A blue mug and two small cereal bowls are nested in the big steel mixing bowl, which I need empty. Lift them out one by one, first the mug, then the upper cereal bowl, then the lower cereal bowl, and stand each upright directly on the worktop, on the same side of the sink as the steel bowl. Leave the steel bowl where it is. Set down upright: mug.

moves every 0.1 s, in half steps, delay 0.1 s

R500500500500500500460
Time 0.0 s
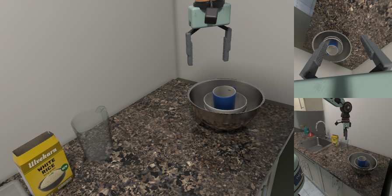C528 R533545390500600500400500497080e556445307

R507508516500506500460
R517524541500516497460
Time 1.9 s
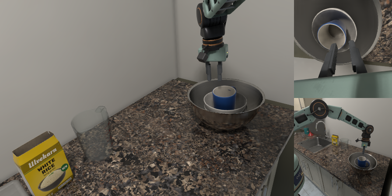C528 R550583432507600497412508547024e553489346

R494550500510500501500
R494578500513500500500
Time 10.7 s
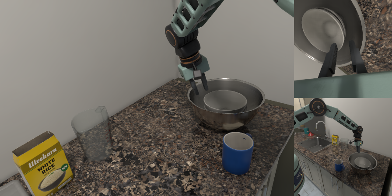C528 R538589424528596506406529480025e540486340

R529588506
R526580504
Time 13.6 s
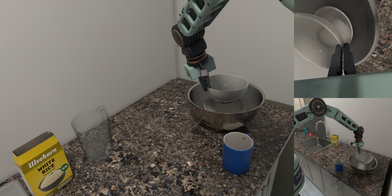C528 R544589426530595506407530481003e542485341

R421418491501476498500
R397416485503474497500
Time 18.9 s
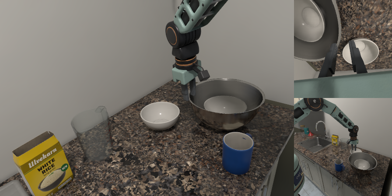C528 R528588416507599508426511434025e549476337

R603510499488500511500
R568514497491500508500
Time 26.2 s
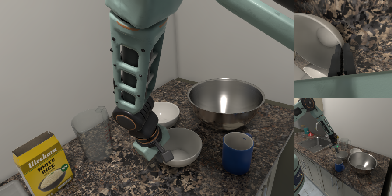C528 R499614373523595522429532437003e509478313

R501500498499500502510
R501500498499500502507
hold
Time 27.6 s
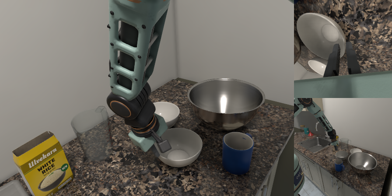C528 R498602370523595522429531437013e513469309

R517374467498500499540
R516390472498500499540
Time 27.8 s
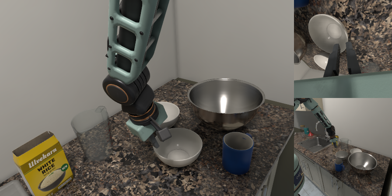C528 R499591368523595522429531437015e518461304

R511424481500500500540
R506458490500500500527
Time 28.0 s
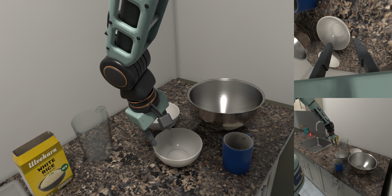C528 R500582366523595522429531437053e522455300

hold
hold
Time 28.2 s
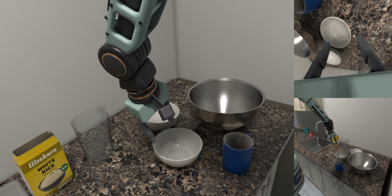C528 R501578364522595522429531437071e525452298

hold
hold
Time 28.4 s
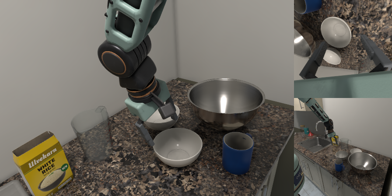C528 R501577364523595522429531437080e525452297

hold
hold
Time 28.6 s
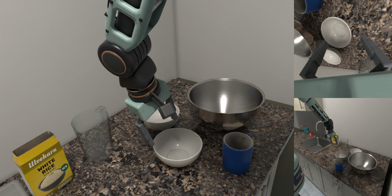C528 R501577364523595522429531437080e525452297

hold
hold
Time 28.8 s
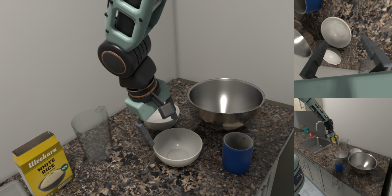C528 R501577364523595522429531437080e525452297

hold
hold
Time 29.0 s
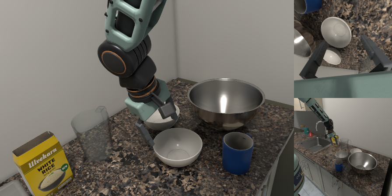C528 R501577364523595522429531437080e525452297

done
